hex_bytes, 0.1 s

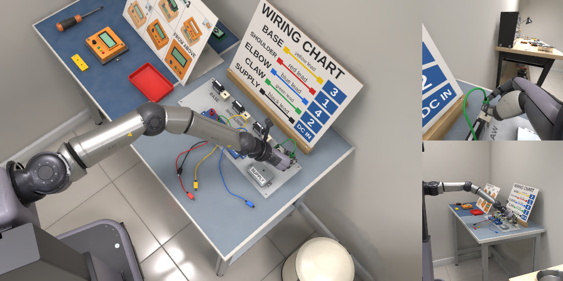R 284 1205 506, 54 71 45, 64 1 -77, 2, tips 13 29 104, 14 51 105, 6 37 55, -8 35 49. Base. Camera 1286, 2 91 42, 100 -2 0

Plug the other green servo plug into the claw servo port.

7BE7FB83181884A81BFFF800800800800800800800800800800800800800800800
